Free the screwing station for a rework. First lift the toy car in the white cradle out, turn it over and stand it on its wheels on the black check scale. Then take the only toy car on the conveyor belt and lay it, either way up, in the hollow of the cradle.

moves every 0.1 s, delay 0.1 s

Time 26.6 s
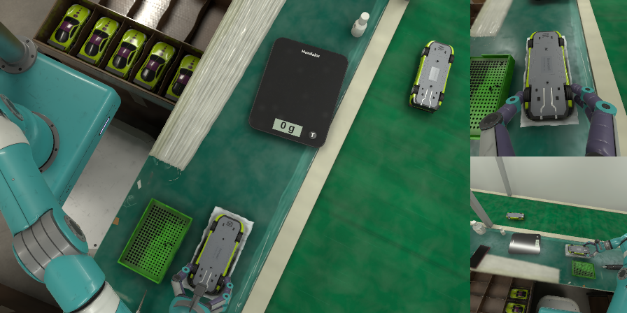C577 R484750248529571564591500459066t500459622i510536623m490543623e429689260

Rt500507500i500493499m500493500
hold
hold
Ri500492500
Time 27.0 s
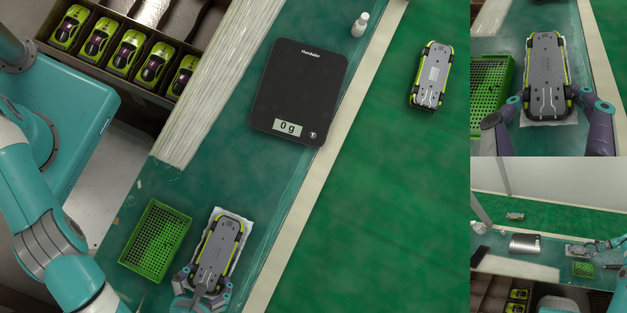C577 R484750248529571564591500459063t500461622i510535623m490540623e429689260

R500499501t500507500i500491500
R501489502
R502477504
R503468507i500491499m500496500
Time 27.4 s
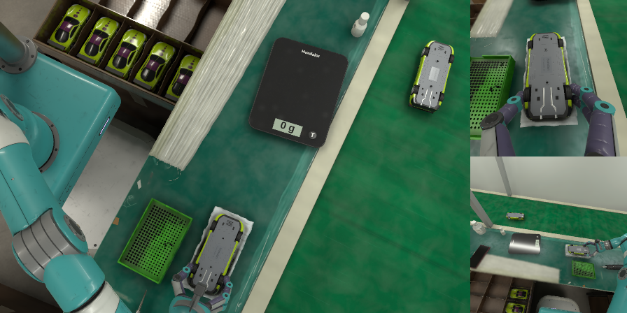C577 R484747248529571564591500459061t500461622i510536623m490537623e428687262

R504466509
R505467512
R507469515
R508472519
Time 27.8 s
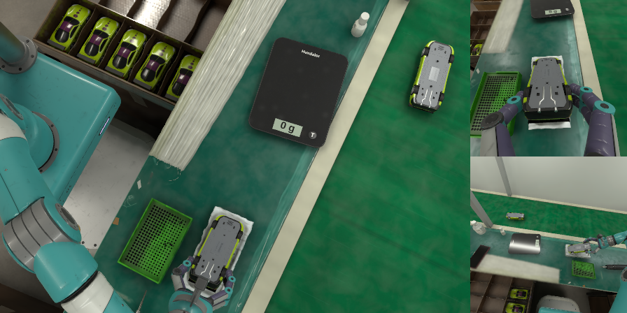C577 R486734252529571564591500459061t500461622i510535623m490536623e428679266

R509474522
R511477525
R512481527
R513485528
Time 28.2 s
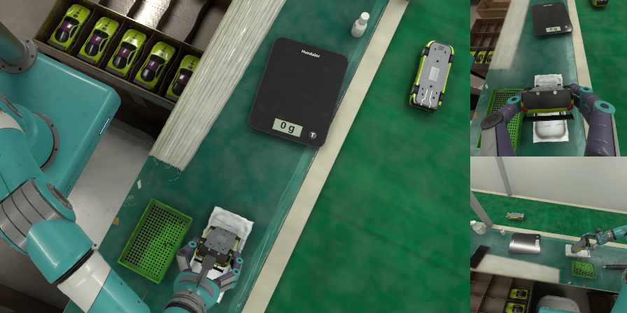C577 R490724262528571564591500459061t500461622i510535623m490536623e428672273

R513488530
R517493537501501499500
R521497544501502499500
R524500548500502500500
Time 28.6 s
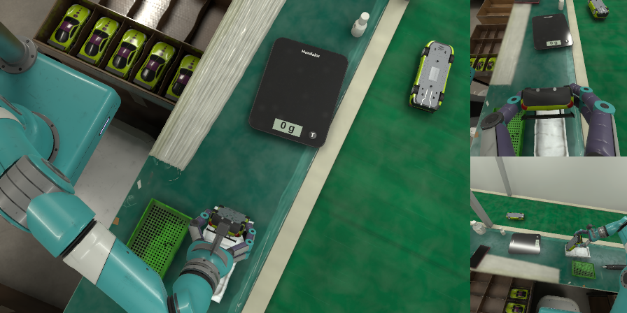C577 R496720276529571564591500459061t500461622i510535623m490536623e430666281

R525503549500502500500
R525507549500503500500
R524511547
R522515544
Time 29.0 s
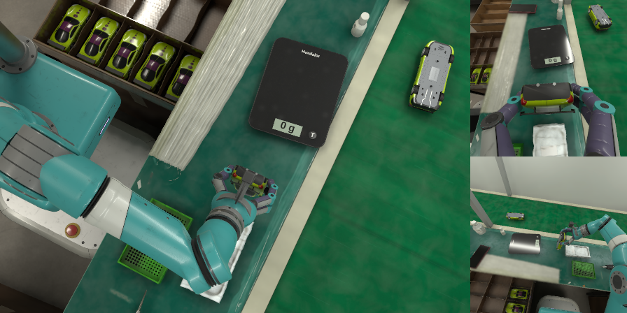C577 R506722296531571563590500456061t500461622i510535623m490536623e434664291

R520518539
R518513534
R515507530
R513503527
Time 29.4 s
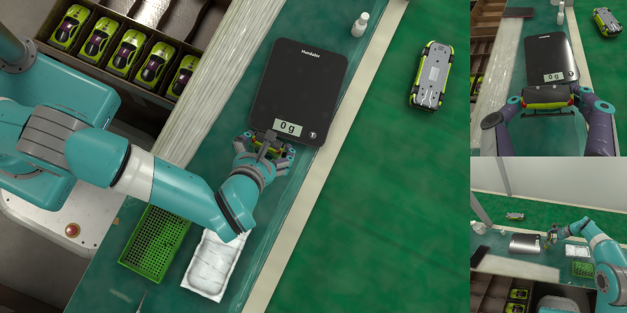C577 R514728312531571563590500456061t500461622i510535623m490536623e438666297

R513501525
R512500524
R512500524
R512500525
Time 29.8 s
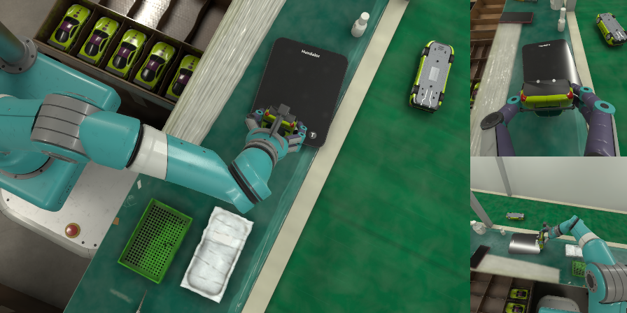C577 R520729322531571563590500456061t500461622i510535623m490536623e441668302

R513501526
R513502526
R513503526499501500500
R513503526498501501500
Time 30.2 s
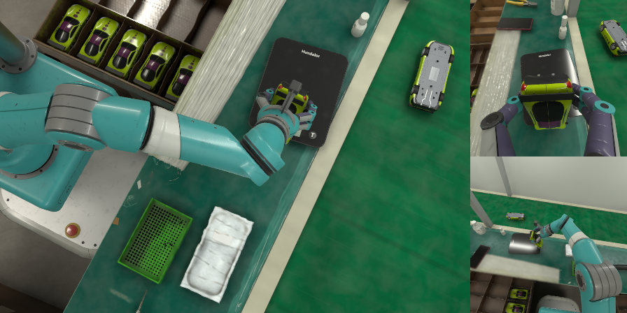C577 R525730333531571563590500456061t500461622i510535623m490536623e445671307

R513504527498500501500
R514506526
R513508526498500500500
R512511524497500501500
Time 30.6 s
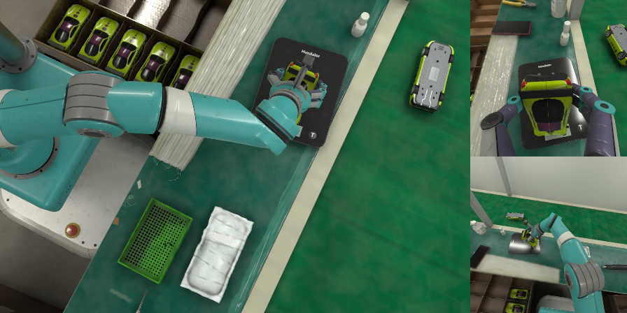C577 R530732343530573561590500455061t500461622i510535623m490536623e449677313

R511515522497500501500
R510520519497501502500
R509522517496501502500
R507523514496500502500
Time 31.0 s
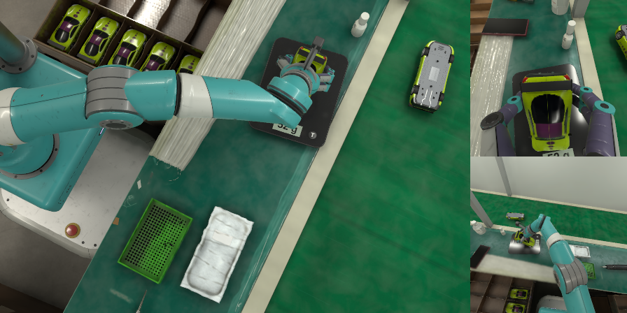C577 R535739352528577557589500455061t500461622i510535623m490536623e454686318

R506523512496500501500
R505521509497500501500
R503518507498500501500
R502516504
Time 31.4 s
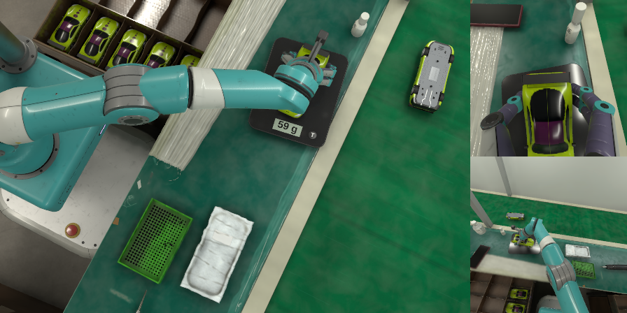C577 R537748357526581553589500455061t500461622i510535623m490536623e457694321

R502513502
R501508501
hold
hold
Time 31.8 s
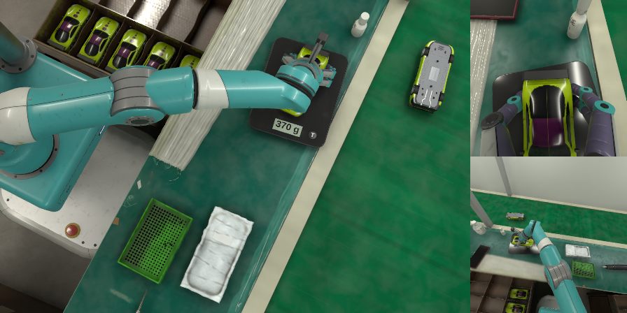C577 R538752358527581553589500455060t500461622i510535623m490536622e458696322

Rt500505500i500494500m500499501
Rt500502500i500498500
Rt500499500i500501500m500501500
Rt500498500i500502500m500503500
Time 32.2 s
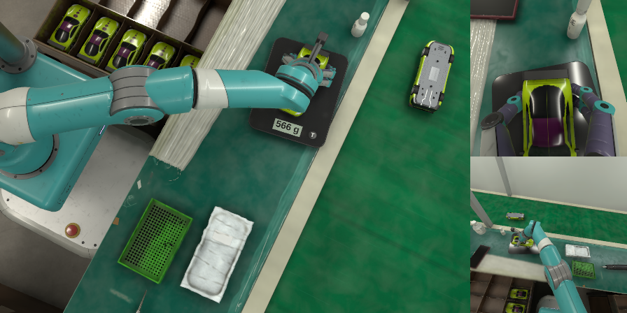C577 R538752358527581552589499455061t500460622i510535623m490536623e458696322

Rt500497500i500504500m500504500
Rt500496500i500505500m500506500
Rt500493500i500509500m500512501
Rt500496500i500507500m500513501
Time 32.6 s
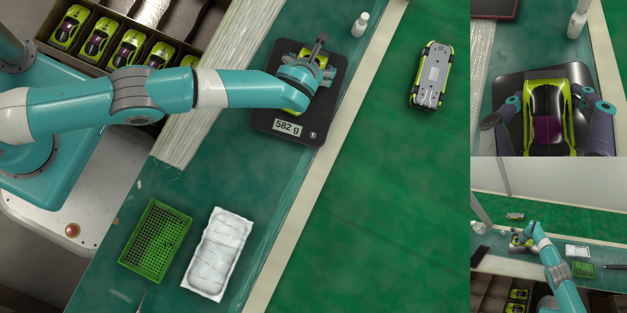C577 R538752358527581552589500455068t500456623i510540623m490537622e458696322

Rm500513501
Rm500510500
Rm500508500
Rm500506499
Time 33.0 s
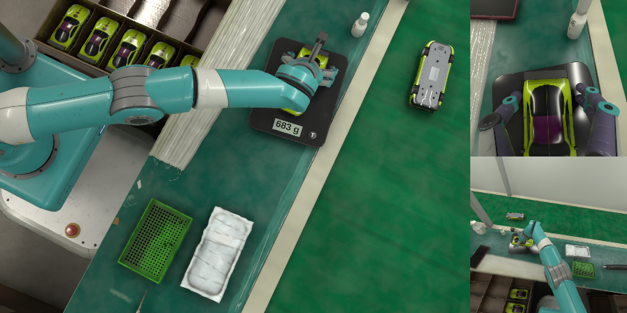C577 R538752358527581552589499455079t500454623i510545623m490548623e458696322

Rm500504499
Rm500502499
Rm500501500
Rm500499500
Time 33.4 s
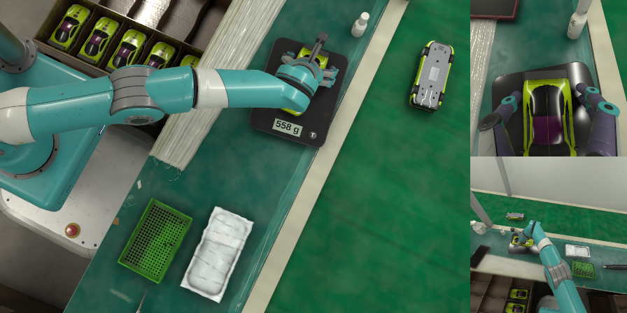C577 R538752358527581552589499455080t500453623i510545623m490550623e458696322

hold
R499500499m500498500
R499490499m500497500
R499477498m500496501
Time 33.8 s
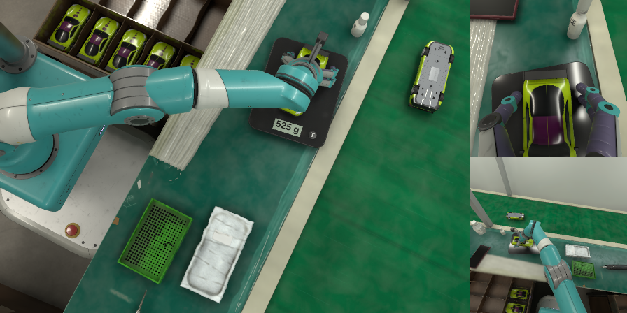C577 R538752358526581552589500455080t500453623i510545623m490550623e458696322

R497466495
R494463488t500495500i500506500m500503501
R488467476501500500500t500491500i500509500m500508500
R482475464502500499500
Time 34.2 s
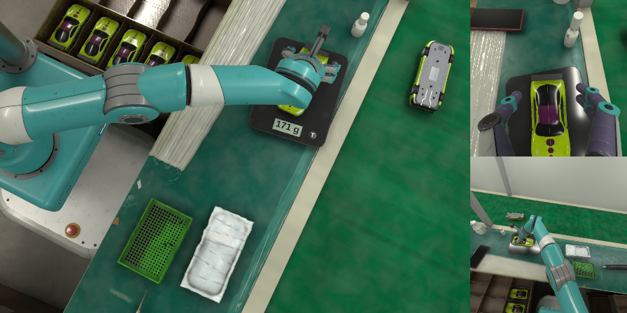C577 R536739354527581553589500455083t500451623i510548624m490549624e454686319

R478485456503500498500
R476494452503501498500
R476499450503501499500
R476499450504500499500
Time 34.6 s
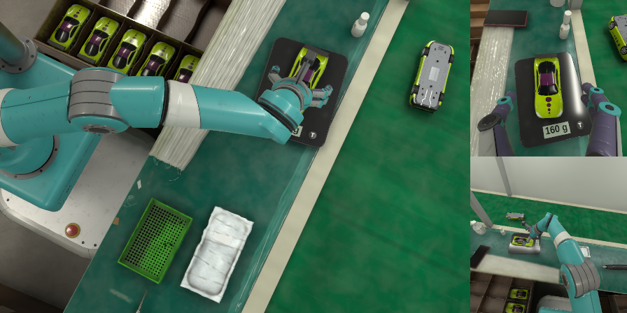C577 R527733336530578556589499454096t500445623i510554624m490555623e446672309

R476499450504500499500
R476500451503500499500
R476500451503500498500
R476499450504500498500
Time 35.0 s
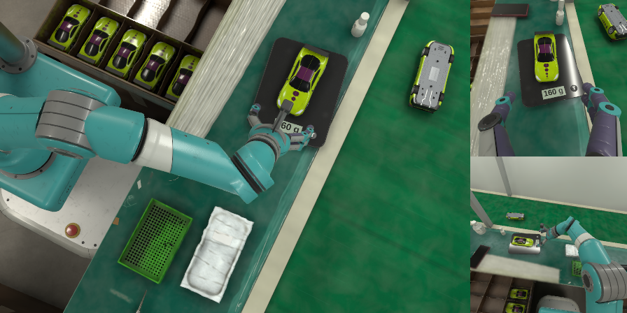C577 R517733316532574560589499453096t500444623i510554624m490555623e439667298

R476499450504500499500
R476499450503500499500
R476499451503500499500
R476499451504501499500
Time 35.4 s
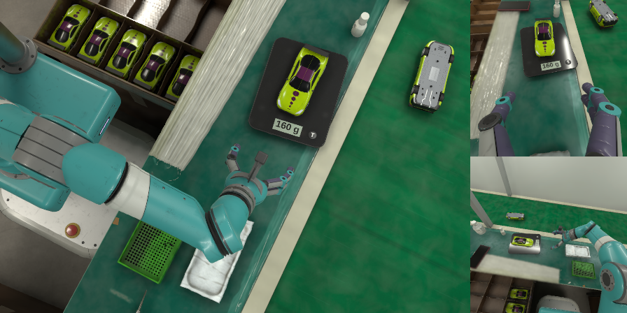C577 R507732296534569563588499453096t500444623i510554624m490555623e434666287

R477499451504501498500
R477499451503500498500
R476500451503500498500
R476500451504500499500
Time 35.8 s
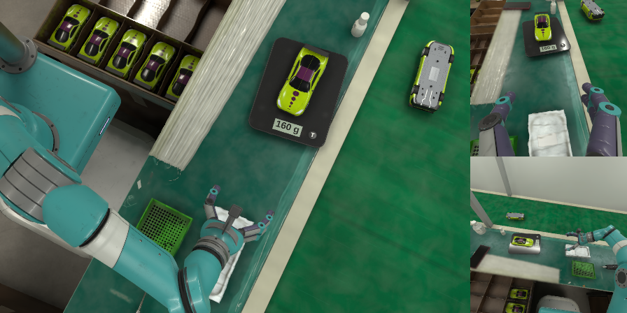C577 R498731276537565567588499452096t500444623i510554624m490555623e430670276

R476499451504501499500
R477500451504501498500
R477504453504500498500
R478511456504500498500
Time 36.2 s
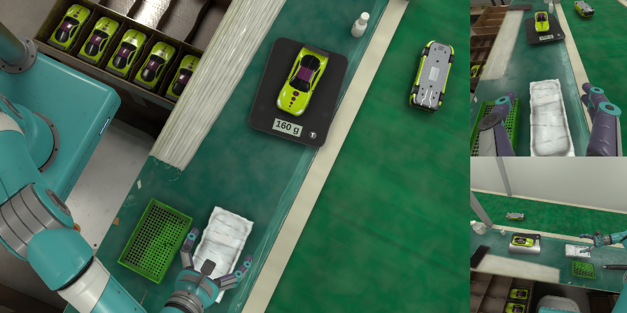C577 R488731255539560570587500451096t500444623i510554624m490555623e426680264

R481522464504501498500
R485530472503501498500
R489530480503501498500
R492525486
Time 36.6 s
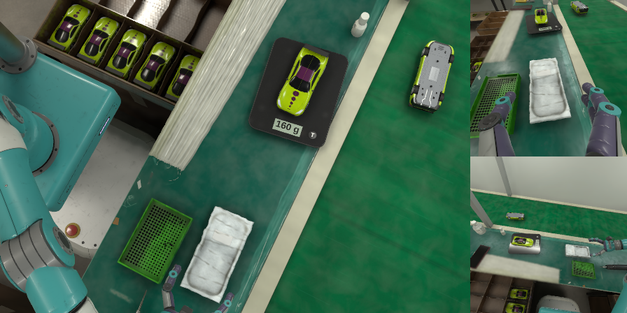C577 R481740241541555573587500451096t500444623i510554624m490555623e423695254

R496515492501500499500
R499507496
hold
hold
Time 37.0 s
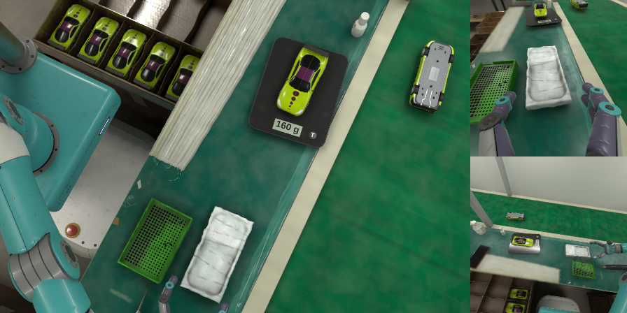C577 R479746238542553573587499451096t500444623i510554624m490555623e423701252

hold
R501508502
R502517504t500501500i500501500
R502521505501499500500t500505501i500497501m500497501
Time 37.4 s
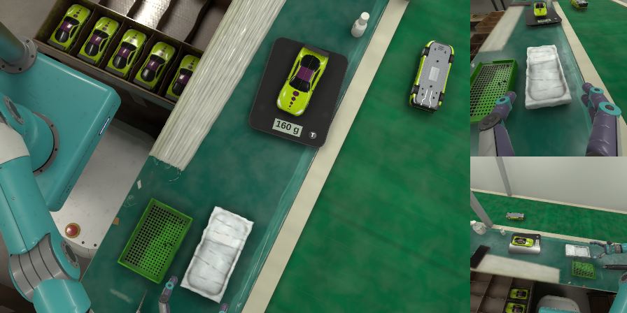C577 R479748239542553573587500450096t500444623i510554624m490555623e423702252

R502520505t500502500i500498500m500498500
R503517504t500506501i500496501m500495501
R503513504t500512501i500491501m500491501
R502508502t500498499i500502499m500501499
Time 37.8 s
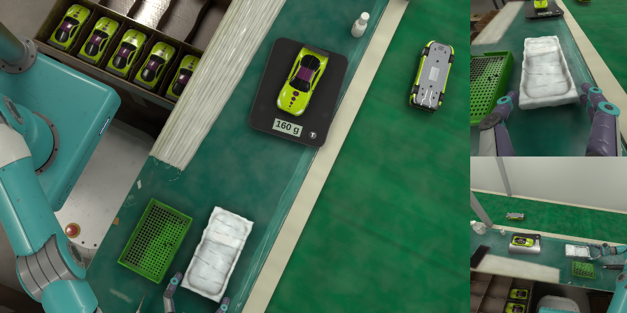C577 R480755241541553574587500451088t500449623i510551624m490551624e424705252

R500503501t500502500i500499500m500499500
Rt500494499i500505499m500505499
Rt500501499i500498499m500498499
Rt500510499i500491499m500490499
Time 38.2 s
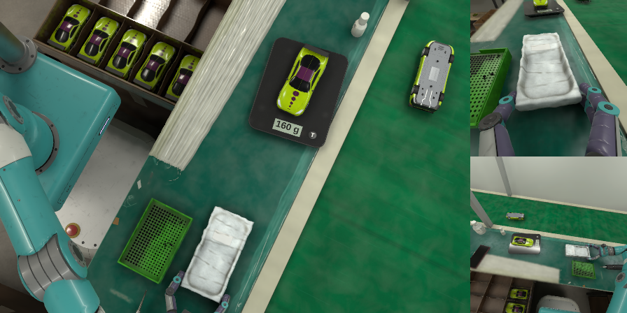C577 R480756241542553574587499451087t500449623i510551624m490549624e424705252

R500501500500500501500t500513499i500490499
R500501500t500504500i500489500m500488500
Rt500505501i500495501m500494501
Rt500520500i500485501m500483501
Rt500535496i500476499m500474499
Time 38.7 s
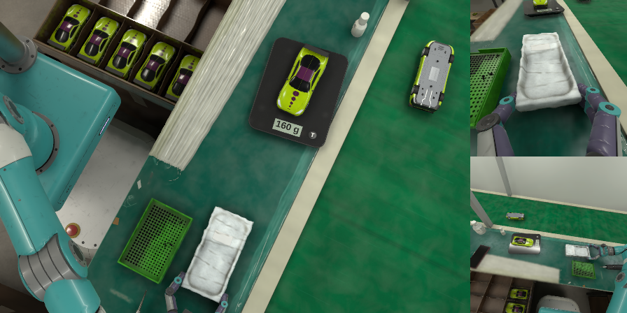C577 R481757241542553574587499451079t500452622i510545623m490546623e424705253

Rt500537494i500472498m500470498
Rt500538492i500470496m500468496
Ri500469496m500468496
hold
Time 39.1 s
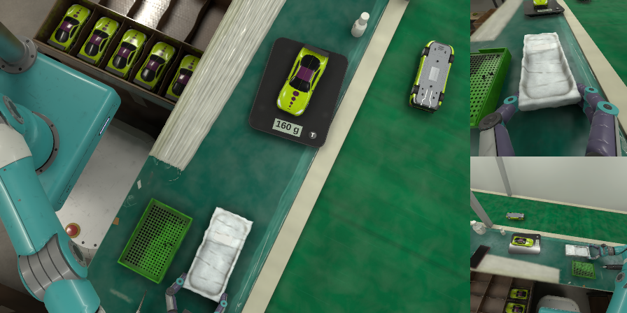C577 R481757241542553574587499451072t500457622i510543623m490544623e424705252

Rt500535493
hold
R500500500
R500495502505501502500
R501488504510503503500
R502480506515504505500
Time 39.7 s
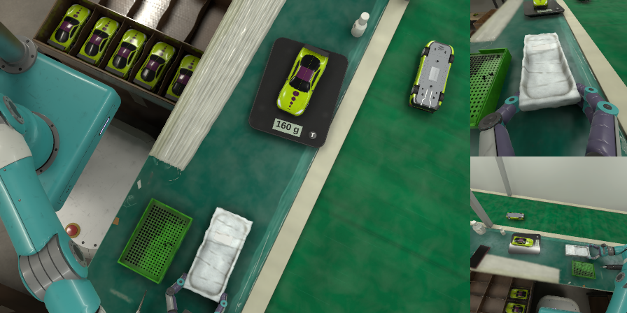C577 R481755242541550576587502451071t500458622i510543624m490544623e424706252

R502477507517505506500
R502479507517505509500
R501482506515505512500
R500487505513505514500
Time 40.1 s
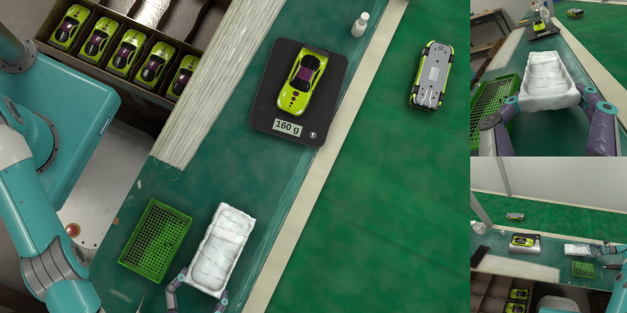C577 R482747244542538582582523447071t500457622i510542624m490543623e425708252

R499490505511505516500
R499492505510505517500
R499491505510505516500
R498486504511505515500
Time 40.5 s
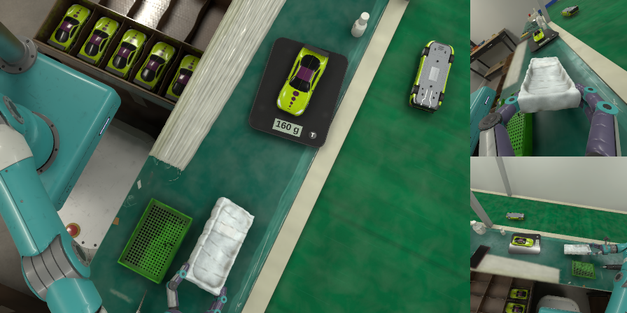C577 R482743246540536584569548447071t500458622i510543624m490543623e425706253

R498479503512506514500
R503467502512509512500
R512461502512512508500
R529470506508513504500
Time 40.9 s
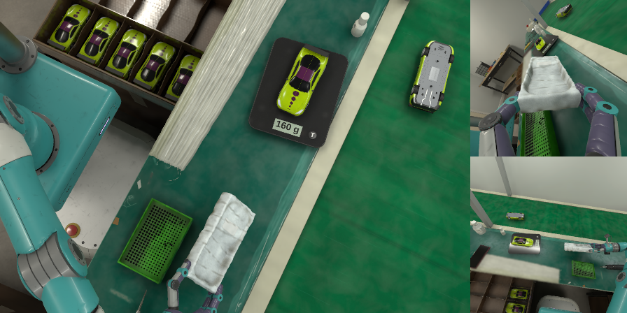C577 R482733247542531585552568449071t500458622i510543624m490543623e424699254

R545486511504512501500
R555496514501513500500
R556498515500513499500
R555498515500514499500
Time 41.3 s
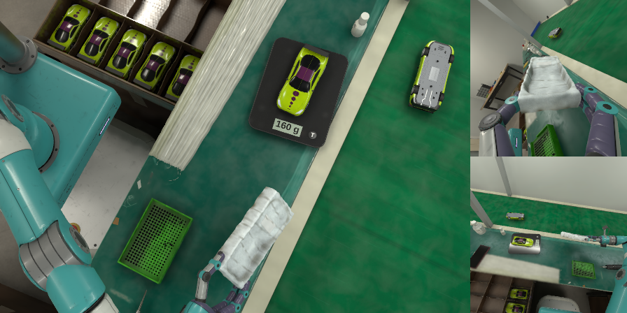C577 R501727252556529578541572444071t500458622i510543624m490543623e431696259

R555499516500514499500
R556499517500515499500
R555499519500516500500
R554499520500517500500
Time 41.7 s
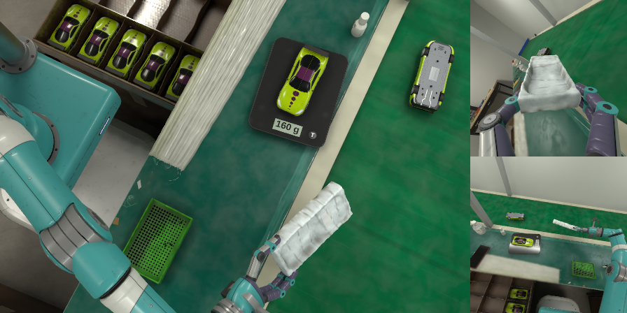C577 R524727258569530566529572437071t500458622i510543624m490543623e439696267

R554498522499517499500
R553498524499518499500
R552498526500519499500
R549498529500520500500
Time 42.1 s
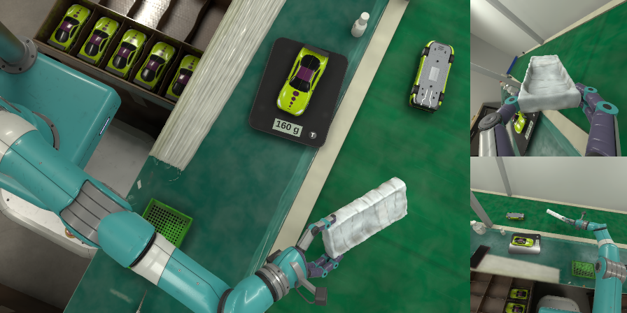C577 R546727268582532548512572431071t500458622i510543624m490543623e446694277

R547498531499520500500
R541498532499521500500
R536498533499521500500
R529498535499521500500
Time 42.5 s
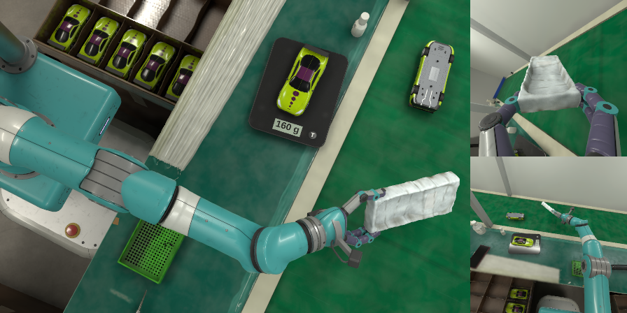C577 R564727280591534523491572431071t500458622i510543624m490543623e453692291

R523497536499521500500
R517497536500521499500
R511500537500521500500
R505502538499521499500
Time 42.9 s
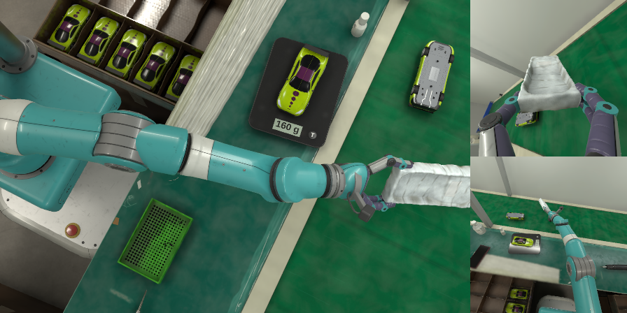C577 R572727293594535497471572437071t500458622i510543624m490543623e456691307

R500500537498520497500
R497498532498516496500
R495499525498512497500
R497500514499508498500
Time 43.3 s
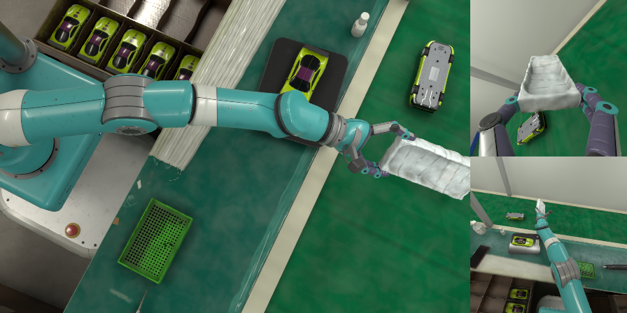C577 R571728307590534473456572445071t500458622i510543624m490543623e456691320

R499499506
R500499501499501498500
R500498500498500498500
hold
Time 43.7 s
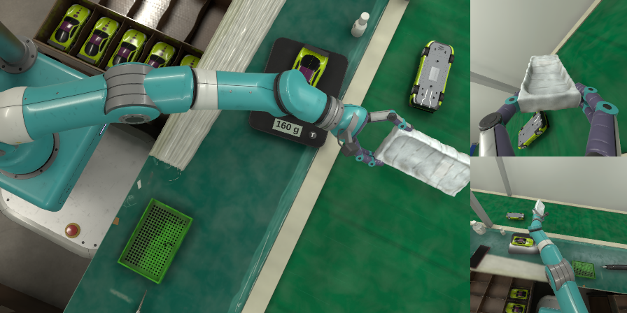C577 R570728309589533468455572447071t500458622i510543624m490543623e456692321

R501498500
hold
R500498503499500499500
R499497514498497500500
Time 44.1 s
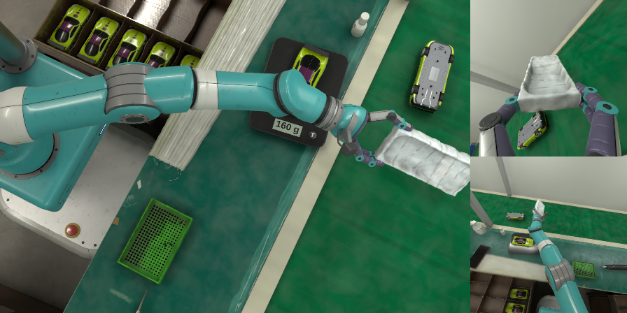C577 R570728309589533468455571447071t500458622i510543624m490543623e456692322

R498496528497493502500
R496496539496491503500
R495496544496490503500
R495495546496489503500
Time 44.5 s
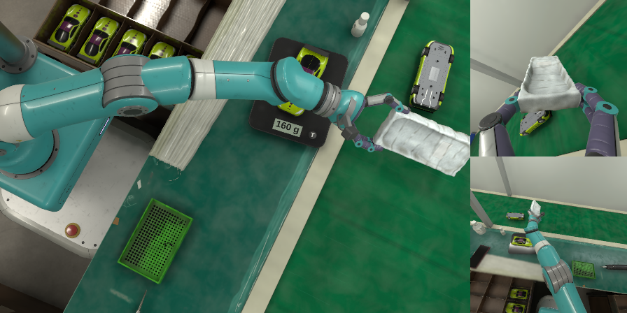C577 R569728321590535475457567440071t500458622i510543624m490543623e455689327

R496496546495489503500
R496496546495489503500
R496495546496489503500
R496495546495489503500
